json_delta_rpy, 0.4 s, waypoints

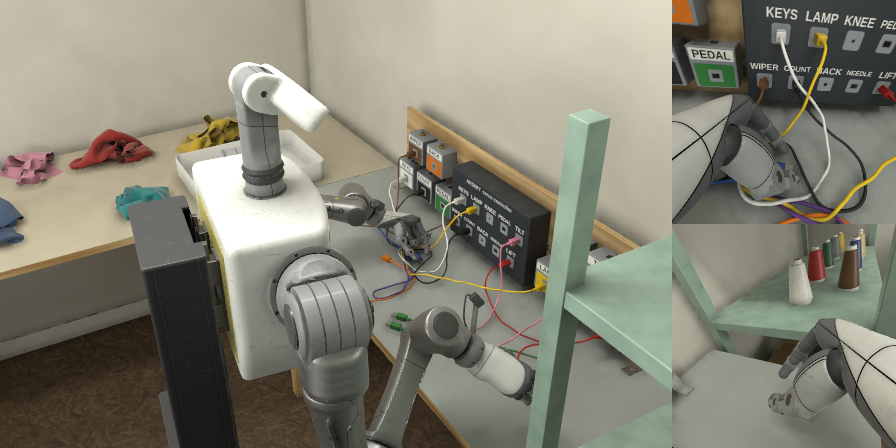R 502 -140 923, 68 18 -71, 26 -97 0, 12, tips 15 31 134, 17 71 135, 7 47 80, -11 43 71. L 550 473 829, 23 -59 -78, -93 -36 0, 12, tips 15 -31 134, 16 -71 135, 7 -47 80, -11 -43 71. Base. Camera -159 -1010 1916, 26 81 -52, 94 -33 -4

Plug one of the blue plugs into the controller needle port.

{"right": {"position": {"x": 0.1, "y": 0.0, "z": -0.1}, "grip": 0.12, "thumb": {"thumb_x": 0.0, "thumb_y": -0.5, "thumb_z": -0.8}, "index": {"index_x": 0.1, "index_y": -0.4, "index_z": 0.6}, "middle": {"middle_x": -0.1, "middle_y": 0.1, "middle_z": 0.2}, "ring": {"ring_x": 0.0, "ring_y": -0.1, "ring_z": -0.6}}, "left": {"position": {"x": 7.2, "y": -2.2, "z": -14.0}, "rotation": {"roll": -0.6, "pitch": -0.1, "yaw": 1.1}, "thumb": {"thumb_x": -0.1, "thumb_y": -0.1, "thumb_z": 0.0}, "index": {"index_x": -0.2, "index_y": 0.4, "index_z": -0.1}, "middle": {"middle_x": -0.1, "middle_y": -0.1, "middle_z": 0.4}, "ring": {"ring_x": -0.1, "ring_y": -0.3, "ring_z": -0.4}}}
